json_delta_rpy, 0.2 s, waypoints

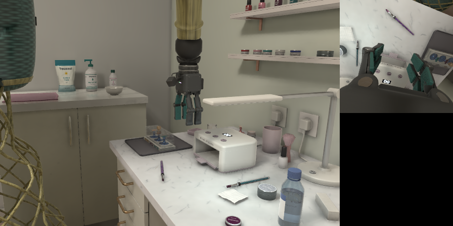R 612 -327 174, 1 0 -100, 6 100 0, 71. Camera 126 -1118 394, 46 86 -22, 88 -47 1

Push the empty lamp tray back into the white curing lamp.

{"done": true}
